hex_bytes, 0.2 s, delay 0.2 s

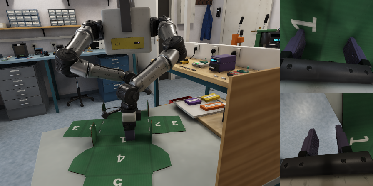R -64 418 908, 0 100 1, 2 1 -100, 38. L -61 415 656, 0 100 0, -1 0 100, 85. Camera 429, -2 34 94, 100 5 0

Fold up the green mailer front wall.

80082476D8008008009308037FC80180080080019D
